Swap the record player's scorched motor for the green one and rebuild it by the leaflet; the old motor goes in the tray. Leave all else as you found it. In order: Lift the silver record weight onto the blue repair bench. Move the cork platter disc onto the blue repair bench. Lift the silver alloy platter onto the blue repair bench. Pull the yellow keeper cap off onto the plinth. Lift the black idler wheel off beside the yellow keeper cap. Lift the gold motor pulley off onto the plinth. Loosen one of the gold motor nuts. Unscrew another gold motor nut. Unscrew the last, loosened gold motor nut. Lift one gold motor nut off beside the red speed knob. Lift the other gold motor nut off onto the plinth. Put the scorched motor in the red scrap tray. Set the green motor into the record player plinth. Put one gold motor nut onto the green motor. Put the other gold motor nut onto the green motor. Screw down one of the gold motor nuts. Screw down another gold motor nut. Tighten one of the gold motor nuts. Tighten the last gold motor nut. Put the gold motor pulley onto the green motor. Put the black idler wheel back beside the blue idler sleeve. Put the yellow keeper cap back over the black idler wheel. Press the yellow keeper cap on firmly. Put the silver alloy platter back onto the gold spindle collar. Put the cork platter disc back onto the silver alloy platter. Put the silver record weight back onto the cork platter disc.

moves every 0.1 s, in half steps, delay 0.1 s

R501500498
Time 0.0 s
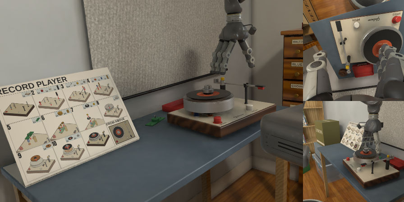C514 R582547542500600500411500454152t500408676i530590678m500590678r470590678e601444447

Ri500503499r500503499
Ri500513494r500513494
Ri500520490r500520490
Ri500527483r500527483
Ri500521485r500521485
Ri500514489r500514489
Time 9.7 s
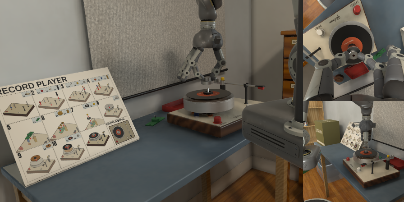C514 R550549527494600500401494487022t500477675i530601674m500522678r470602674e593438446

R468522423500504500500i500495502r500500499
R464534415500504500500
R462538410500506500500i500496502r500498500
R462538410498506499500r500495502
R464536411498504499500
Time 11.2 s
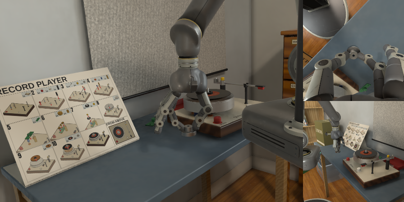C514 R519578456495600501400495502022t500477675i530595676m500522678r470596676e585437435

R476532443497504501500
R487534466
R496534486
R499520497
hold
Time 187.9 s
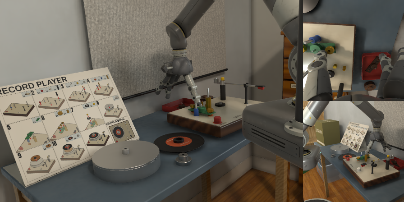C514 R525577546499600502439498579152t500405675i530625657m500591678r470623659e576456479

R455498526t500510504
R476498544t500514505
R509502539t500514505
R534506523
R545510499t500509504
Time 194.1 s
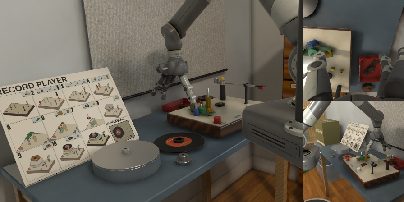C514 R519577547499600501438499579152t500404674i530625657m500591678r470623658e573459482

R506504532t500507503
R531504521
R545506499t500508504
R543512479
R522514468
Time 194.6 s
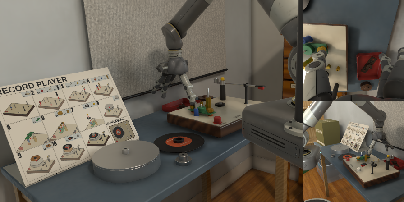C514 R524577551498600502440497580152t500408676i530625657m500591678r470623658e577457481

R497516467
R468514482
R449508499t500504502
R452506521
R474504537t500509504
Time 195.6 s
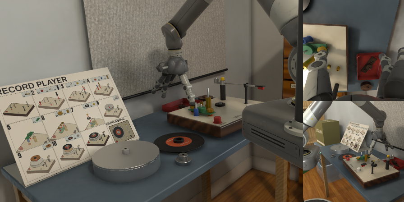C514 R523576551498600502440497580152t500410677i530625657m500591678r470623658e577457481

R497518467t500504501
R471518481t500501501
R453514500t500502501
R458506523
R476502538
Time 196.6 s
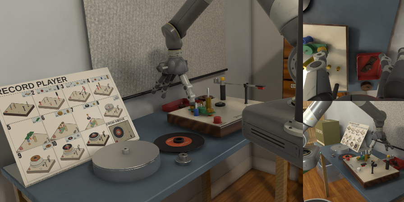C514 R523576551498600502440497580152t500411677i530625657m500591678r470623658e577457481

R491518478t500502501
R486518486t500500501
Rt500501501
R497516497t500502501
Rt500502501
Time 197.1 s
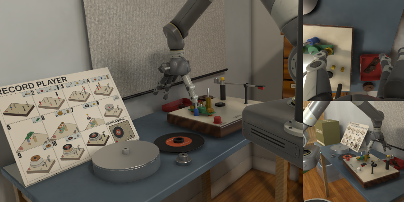C514 R523577548499600502438498579152t500409676i530625657m500591678r470623658e576457480

hold
hold
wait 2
R501494498
R501476496506500506500t500506501m500496500r500501499
R505468493506492506500t500511500m500488500
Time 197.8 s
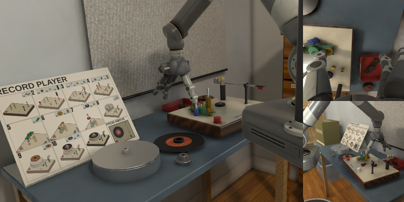C514 R523576547499600502438498579152t500409677i530625657m500590678r470623658e577455478

R510470489503480503500t500510499
R508484490502472501500t500508498m500490499r500502498
R505496493502466501500t500507499m500490499
R505502493500464500500t500507499m500489499
R506500496500464500500t500507500m500488500
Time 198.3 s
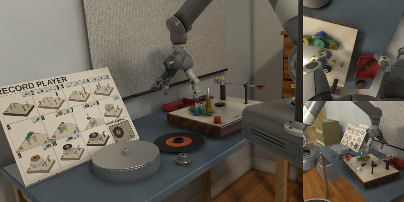C514 R525571545496600503419495559123t500424676i530625657m500570678r470622660e581452476

R506502494500464500500t500507500m500487500
R507504492500464500500t500507500m500487500
R508504490500464500500t500508500m500488500
R508504490500464500500t500508500m500488499
R508504490500464500500t500509500m500488494
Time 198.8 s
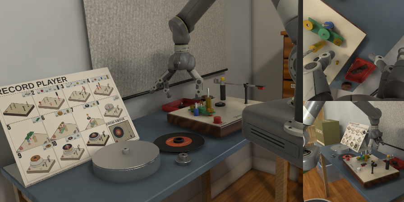C514 R527572542495600502404494527094t500434676i530625657m500551678r470622660e585452476

R508504490499464497500t500509500m500488489
R508504490499464497500t500510500m500486484
R508504490500464500500t500510499m500488488
R509504493500464500500t500510499m500490493
R507504492500464500500t500511493m500493499
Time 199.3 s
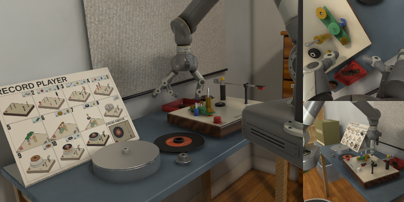C514 R529573540495600501400495495062t500446676i530625657m500532661r470622660e587451477

R508506490500464500500t500512488m500495500
R508504490500464500500t500513484
R508502490500464500500t500512488
R506504489498464499500t500509493
R508506490498464499500t500507498
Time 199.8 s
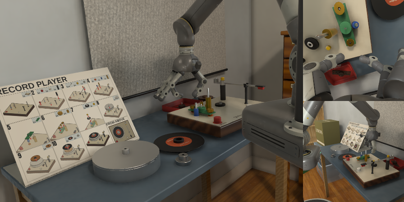C514 R530574537495600499408495461037t500466659i530625657m500526660r470622660e591451477

R510506491500466500500t500500502m500499500
R508504490501466498500t500496503i500498502m500496498r500502498
R506502489501464498500t500503500i500501500m500500499r500504496
R507504492500464500500m500501500r500504496
R507504492500464500500
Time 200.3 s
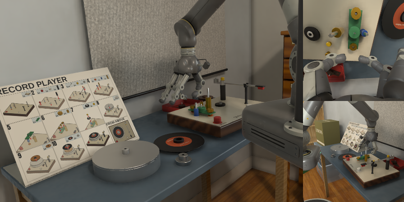C514 R533575534497600498427496432032t500469659i530625657m500524659r470622660e593451478

R507504492500464500500
R505504493500464500500
R503502497500464500500
R503504497500466500500
R505512493500478500500
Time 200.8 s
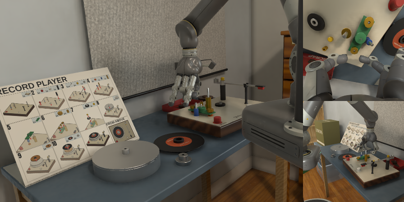C514 R534576533498600497455496411030t500472658i530624658m500525660r470622660e595452479

R508520490500490500500
R507516492
hold
hold
hold
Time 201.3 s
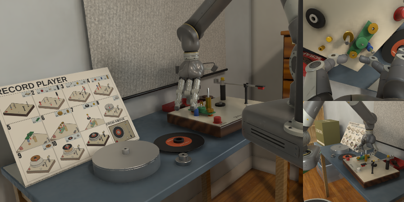C514 R535579531498600497462496408030t500472658i530624658m500525660r470622660e596452479

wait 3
R498506499
R499514497
R499518497
R501516498500502500500t500503500i500501499m500496500r500503497e502508511
R501510498t500504500
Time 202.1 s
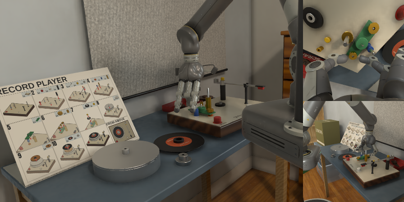C514 R535582531498600497461496408029t500473658i530624658m500525660r470622660e596454481

R500506500t500504500m500495500
Rt500504500m500495501
Rt500498500
Rt500502498i500501499m500495497r500503497
Rt500511494i500498501m500482489r500500499
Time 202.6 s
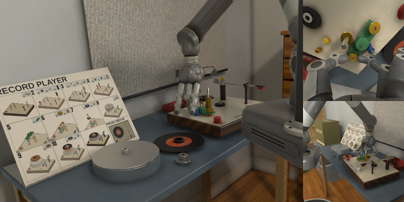C514 R535583531498600497461496408020t500475658i530623659m500519659r470620661e596454482

Rt500519489i500495504m500472481r500497502
Rt500520489i500492506m500471481r500495504
Rt500522488i500494505m500469480r500495504
Ri500496503r500497502
Ri500498501m500468479r500497502
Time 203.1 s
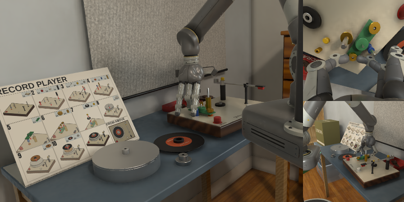C514 R535583531498600497461496408018t500477658i530611669m500518659r470611668e596454482

R500502500500506500500
R500502500500514500500i500498501m500468478r500496502
R500502500498524499500i500495503
R500502500498530499500i500494503r500496502
R500502500500532500500i500495503r500494503
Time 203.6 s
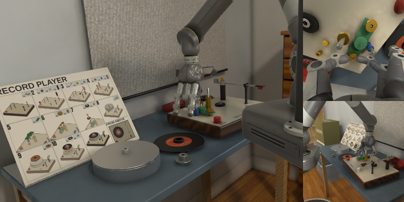C514 R535583531498600497447496415018t500477658i530605672m500518660r470605671e595453481

R500502500500534500500i500496502r500494503
R500502500500534500500i500496502r500494503
R500502500500534500500r500495502
R500502500500534500500i500497501r500495502
R500502500500534500500i500497501
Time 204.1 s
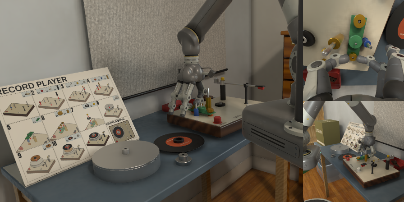C514 R535583531497600498422496438018t500477658i530598675m500518660r470596676e593452479

R500502500500534500500
R500502500500536500500i500497501
R500502500500534500500
R500502500500532500500
R500502500500526500500
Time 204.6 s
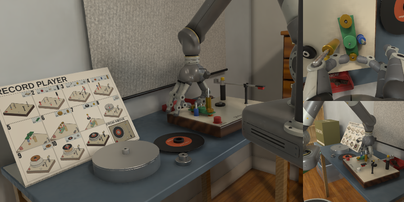C514 R535583531496600499408496462018t500477658i530595676m500518660r470595676e591451477

R500502500500520500500t500517491m500474485
Rt500506497m500490496
R501500498t500499500m500501500
Rt500498500m500502500
Rt500496500m500504500
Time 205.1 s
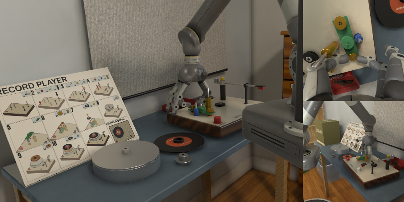C514 R535582531496600499405496470020t500476658i530595676m500519660r470595676e590451476

R498502499t500495500m500504500
Rt500495500i500514493m500506500r500514493
Rt500498500i500520489m500504500r500517491
Ri500520488r500516490
Ri500516489r500515489
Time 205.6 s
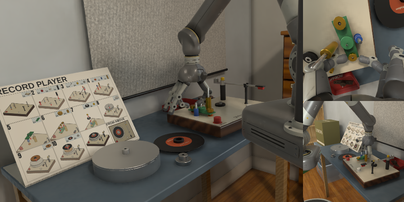C514 R535583531496600499405496470031t500471658i530613667m500525660r470611668e590451476

Ri500511491r500513490
R500496500t500501500i500507494
R500482500r500505496
R500462500
R502440501i500501499r500501499
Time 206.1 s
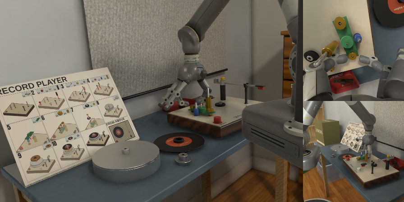C514 R535579531496600499405496470030t500472657i530624658m500525660r470624657e591449474

R502426501
R500420500
R499422497
R508442490498490499500
R516466480498480499500
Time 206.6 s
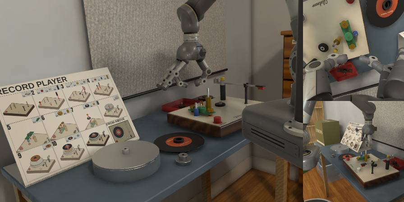C514 R535559530496600499406496467030t500472657i530624657m500525660r470624657e593443463

R519488475498472499500
R523504472500468500500
R525510471500466500500
R526510469500466500500
R524512468498466499500
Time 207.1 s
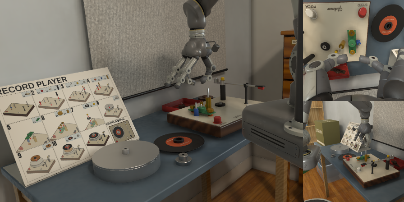C514 R542559522496600498420496440030t500472657i530624657m500525660r470624657e596440456

R521512469498466499500
R523510470500466500500
R523512470500466500500
R519520475500472500500
R514532484500480500500
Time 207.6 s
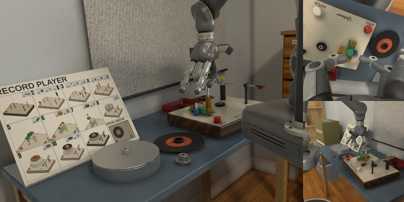C514 R547563514497600497442496418030t500472657i530624657m500525660r470624657e598438450

R508546490
R503558497
R500562500
R500560500
R500548500
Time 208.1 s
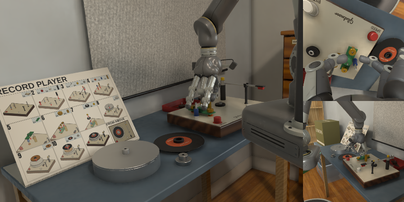C514 R548578513498600497446496416030t500472657i530624657m500525660r470624657e598442460

R500534500t500504500m500496500
R500518500t500505500m500495500
R500506500
Rt500498500m500495500
Rm500495500
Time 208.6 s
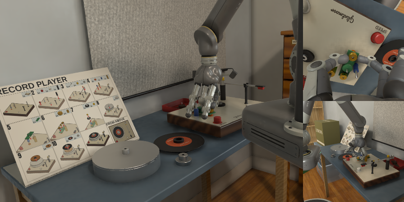C514 R548583513497600497446496416022t500475657i530624657m500520660r470624657e597443464

R501502498m500495500
Rt500504498i500499501m500495497r500499501
Rt500513494i500494505m500483490r500494505
Rt500521490i500493506m500473482r500493506
Rt500520490i500492506m500472481r500492506
R500500500t500522489i500492506m500469480r500492506
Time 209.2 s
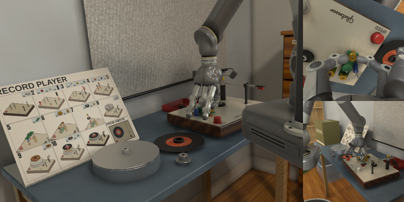C514 R549583513497600497446496416019t500476657i530619662m500518659r470619662e597443464

Rt500522488i500492506m500468478r500492506
R500502500498506499500i500492505r500492505
R498502499498514499500i500492505m500467477r500492505
R498502499500522500500i500492505r500492505
R498502499500530500500i500492505r500492505
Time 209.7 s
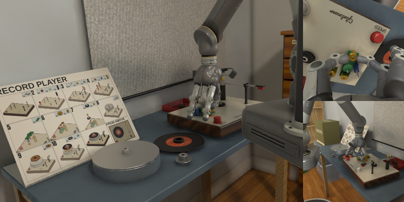C514 R549583513498600497440496420018t500477658i530607670m500518660r470607670e597443463

R498502499500534500500i500492504r500492505
R498502499500534500500
R498502499500534500500i500495502r500497501
R498502499499534502500
R498502499499534502500
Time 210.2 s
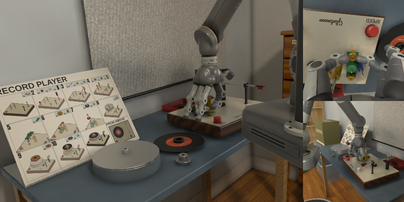C514 R548583513497600498419497442018t500477658i530597675m500518660r470597676e595443462

R498502499500534500500i500498501r500497501
R498502499500534500500
R498502499500536500500
R498502499500536500500
R498502499499532502500
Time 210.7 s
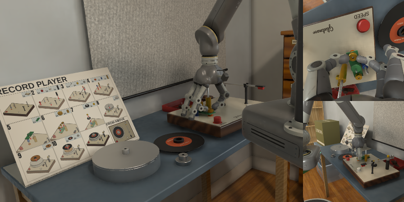C514 R548583513497600500405497470018t500477658i530595676m500518660r470595676e593442460

R498502499499526502500
R498502499500520500500t500517491m500474484
Rt500506497m500490495
R499500497t500499500m500501500
Rt500498500m500502500
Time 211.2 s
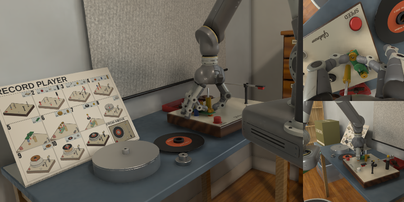C514 R548582513496600500401496486018t500476658i530595676m500518660r470595676e593442459

Rt500496500m500504500
Rt500495500m500505500
Rt500494500i500514492m500506500r500515492
Rt500497500i500517491r500517491
Rt500500501i500517490r500517490
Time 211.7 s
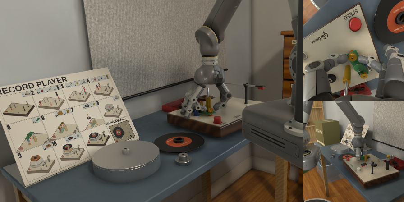C514 R548583513496600500401496487030t500471658i530602673m500524660r470602673e593442459

Rt500502500i500515490r500516489
Ri500513490r500513490
R500498500t500501500i500510492r500509493
R500482500
R500460500r500504496
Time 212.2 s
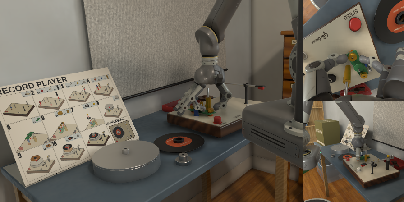C514 R548582513496600500401496487030t500472658i530623658m500526660r470622660e593441458

R500436500r500503497
R501422504498502499500t500504500m500496500r500502498
R499422521498504499500t500505500m500495500
R498434542500508500500m500495500
R498458571499516502500t500504500m500496500
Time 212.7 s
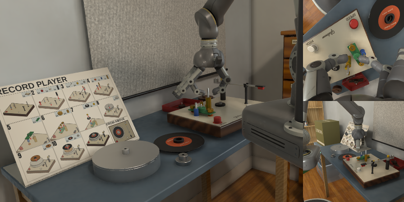C514 R548564516496600500401496489024t500475658i530624657m500522660r470622660e595438448

R496480594497524501500t500499500m500499500
R498492607498528499500t500503497i500498502m500492496r500501499
R496496607500528500500t500502500i500501499m500499500r500503497
R496502596502526501500t500505498i500498502m500492497r500501499
R497512586502524501500t500501501i500501499m500503502r500504497
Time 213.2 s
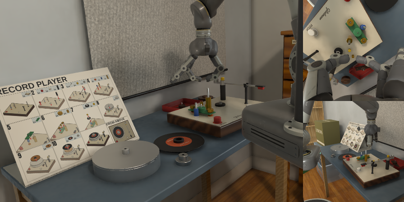C514 R547559542495600500401495513015t500478657i530624658m500516659r470621660e593445468

R498530559502516501500r500505496
R499550532r500503497e502524541
R500560513i500503497r500501499
R501562503r500501499
R499556497r500503497
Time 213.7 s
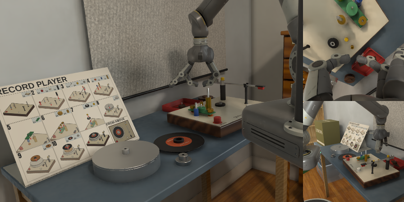C514 R547571554495600501403495522016t500479658i530622659m500519660r470622659e593453479

R499542497
R500524500
hold
hold
hold
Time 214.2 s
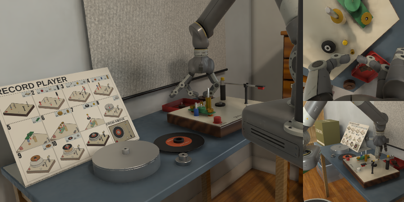C514 R547578554495600501403495522017t500479658i530622659m500519660r470622659e592454482

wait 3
R500512500
R500524500
R500528500
R500524500t500504500i500502498m500496500r500503498
R499516497t500505500m500495500
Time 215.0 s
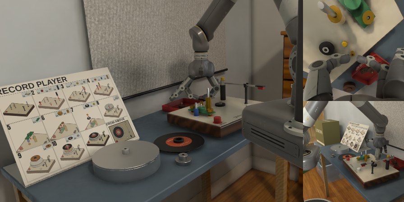C514 R547583554495600501403495522016t500479658i530622659m500519660r470622659e591456484

R500508500m500495500
R500502500t500504500m500495500
Rt500503500m500495500
Rt500499500m500499500
Rt500501498i500502498m500495497r500497502
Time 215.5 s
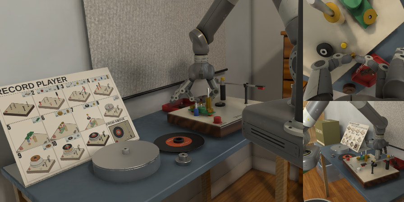C514 R547584554495600501403495522007t500484658i530621660m500513661r470625657e591457485

Rt500502498i500499500r500494505
Rt500504498i500498501m500495497r500494505
Ri500499501m500494497r500495504
Rt500505498i500500499r500494505
R500498500i500500499m500493497r500493505
